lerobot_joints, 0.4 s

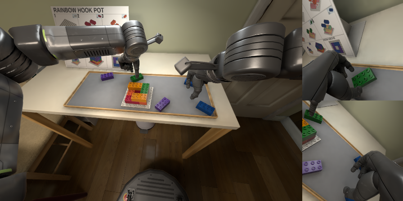R joints 139 41 -108 126 78 -71 80, 475 -103 911, 0 0 -100, 99 14 0, 24, tips 15 20 124, 15 75 126, 7 43 74, -10 40 66, -21 39 59. L joints 123 27 -105 93 71 -91 102, 612 148 873, 0 0 -100, -79 -61 0, 24, tips 15 -20 125, 15 -74 125, 6 -43 74, -10 -40 66, -21 -39 60. Torso joints 137. Base. Head 6 39. Camera 197 9 1201, 60 8 -79, 11 -99 -3
{"right_j1.pos": 139.2, "right_j2.pos": 40.8, "right_j3.pos": -107.5, "right_j4.pos": 125.6, "right_j5.pos": 78.5, "right_j6.pos": -70.7, "right_j7.pos": 79.8, "right_grip.pos": 25, "right_thumb_x.pos": 14.8, "right_thumb_y.pos": 19.7, "right_thumb_z.pos": 124.1, "right_index_x.pos": 15.3, "right_index_y.pos": 74.6, "right_index_z.pos": 125.8, "right_middle_x.pos": 6.5, "right_middle_y.pos": 43.4, "right_middle_z.pos": 73.8, "right_ring_x.pos": -9.7, "right_ring_y.pos": 40.2, "right_ring_z.pos": 65.9, "right_little_x.pos": -21.5, "right_little_y.pos": 38.9, "right_little_z.pos": 59.4, "left_j1.pos": 123.4, "left_j2.pos": 27.1, "left_j3.pos": -104.9, "left_j4.pos": 93.0, "left_j5.pos": 70.8, "left_j6.pos": -91.0, "left_j7.pos": 102.1, "left_grip.pos": 25, "left_thumb_x.pos": 15.2, "left_thumb_y.pos": -19.6, "left_thumb_z.pos": 124.6, "left_index_x.pos": 14.7, "left_index_y.pos": -74.3, "left_index_z.pos": 125.3, "left_middle_x.pos": 6.3, "left_middle_y.pos": -43.5, "left_middle_z.pos": 74.1, "left_ring_x.pos": -10.1, "left_ring_y.pos": -40.2, "left_ring_z.pos": 65.7, "left_little_x.pos": -21.2, "left_little_y.pos": -38.9, "left_little_z.pos": 59.5, "t1.pos": 137.0, "forward.pos": 0.0, "left.pos": 0.0, "turn_left.pos": 0.0, "pan.pos": 6.2, "tilt.pos": 38.9}

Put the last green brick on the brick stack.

{"right_j1.pos": 142.2, "right_j2.pos": 38.3, "right_j3.pos": -111.7, "right_j4.pos": 128.3, "right_j5.pos": 80.0, "right_j6.pos": -86.0, "right_j7.pos": 109.0, "right_grip.pos": 26, "right_thumb_x.pos": 14.9, "right_thumb_y.pos": 20.5, "right_thumb_z.pos": 124.1, "right_index_x.pos": 15.3, "right_index_y.pos": 74.3, "right_index_z.pos": 125.8, "right_middle_x.pos": 6.5, "right_middle_y.pos": 43.5, "right_middle_z.pos": 73.9, "right_ring_x.pos": -9.8, "right_ring_y.pos": 40.8, "right_ring_z.pos": 65.3, "right_little_x.pos": -21.3, "right_little_y.pos": 38.9, "right_little_z.pos": 59.4, "left_j1.pos": 123.4, "left_j2.pos": 27.1, "left_j3.pos": -104.9, "left_j4.pos": 93.0, "left_j5.pos": 70.8, "left_j6.pos": -91.1, "left_j7.pos": 102.1, "left_grip.pos": 25, "left_thumb_x.pos": 15.1, "left_thumb_y.pos": -19.6, "left_thumb_z.pos": 124.6, "left_index_x.pos": 14.6, "left_index_y.pos": -74.0, "left_index_z.pos": 125.3, "left_middle_x.pos": 6.2, "left_middle_y.pos": -44.0, "left_middle_z.pos": 74.0, "left_ring_x.pos": -10.2, "left_ring_y.pos": -40.2, "left_ring_z.pos": 65.4, "left_little_x.pos": -21.3, "left_little_y.pos": -39.4, "left_little_z.pos": 59.1, "t1.pos": 136.1, "forward.pos": -0.1, "left.pos": 0.0, "turn_left.pos": 0.0, "pan.pos": 6.3, "tilt.pos": 38.8}
